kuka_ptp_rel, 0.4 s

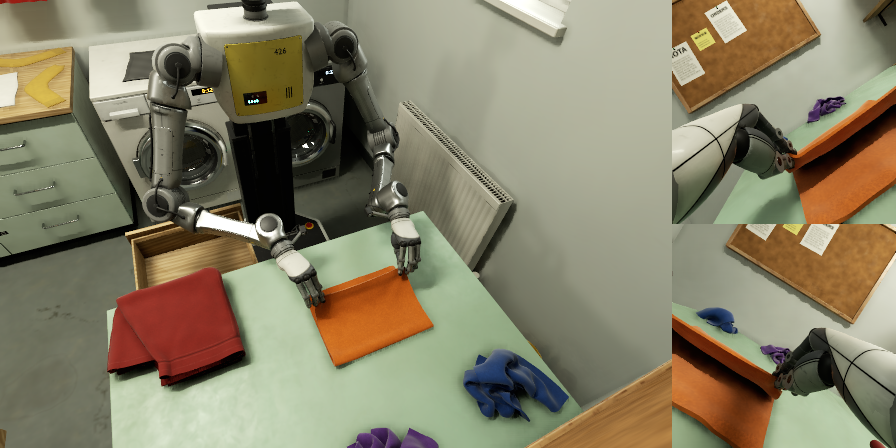R joints 23 26 -54 93 -41 -44 86, 671 -56 871, 61 17 -78, 77 10 63, 0, tips 18 50 134, 27 57 137, 6 53 136, -11 51 132. L joints 9 29 -30 98 -24 -25 59, 673 212 870, 60 -17 -78, -77 11 -62, 0, tips 17 -44 134, 27 -55 136, 6 -54 136, -11 -51 132. Torso joints 780. Base. Camera 1134 -241 1748, -59 29 -75, 39 92 5

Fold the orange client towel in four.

R: PTP_REL {A1 -1.46, A2 -0.49, A3 0.42, A4 -0.51, A5 -3.36, A6 0.92, A7 1.54}
R: GRIP(0.5)
L: PTP_REL {A1 -1.70, A2 -1.67, A3 1.47, A4 -0.52, A5 -2.21, A6 2.24, A7 -0.17}
